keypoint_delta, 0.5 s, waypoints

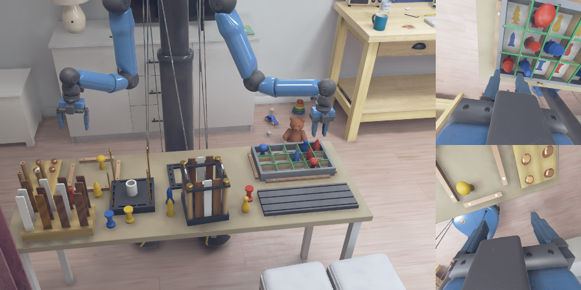R -590 1065 1575, -6 99 -8, -100 -7 -2, 94. L 457 1109 1609, 0 100 0, -99 0 -11, 35. Base. Camera 1226, 1 59 81, 100 -1 0

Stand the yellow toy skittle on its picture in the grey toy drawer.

L500496500500501500500501500 B501499494
